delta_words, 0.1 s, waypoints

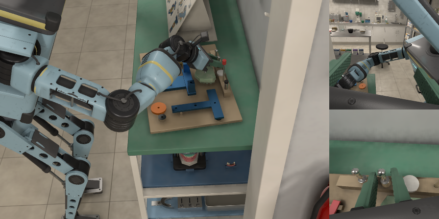R 132 933 1170, 76 57 31, 38 0 -93, 24. L -181 541 1381, -12 7 -99, -97 18 13, 110. Camera 990, -4 70 71, 100 6 0

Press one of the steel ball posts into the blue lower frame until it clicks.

R down 3 tipright 1 L right 0
